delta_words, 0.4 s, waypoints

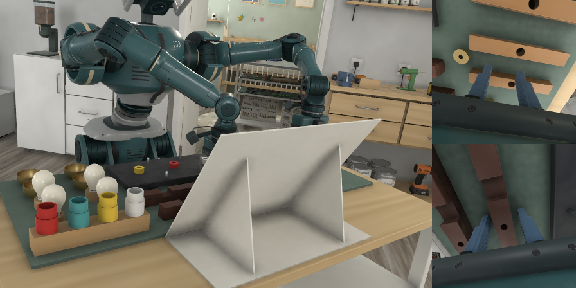R 49 420 987, 0 100 0, -57 0 82, 46. L 312 380 1204, 0 100 -1, 85 0 53, 41. Base. Camera 444, 3 30 95, 100 -10 0

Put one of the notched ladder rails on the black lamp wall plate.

R close 45 L right 0 B500500500
